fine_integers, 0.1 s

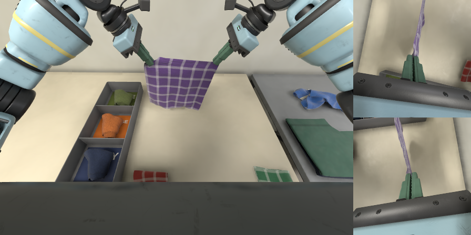R 592 -142 1104, 14 48 -87, 99 1 17, 2. L 585 93 1105, 16 -45 -88, -98 0 -18, 2. Base. Head 0 54. Camera 164 0 1351, 59 0 -81, 0 -100 0
59197,-14220,110432,-19438,-20531,-6722,169,58496,9348,110509,19860,-20687,6599,207,0,0,0,5,9404

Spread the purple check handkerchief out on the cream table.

59270,-14402,110317,-19529,-20568,-6675,0,58568,9521,110424,19958,-20653,6563,0,-5,-6,0,5,9397
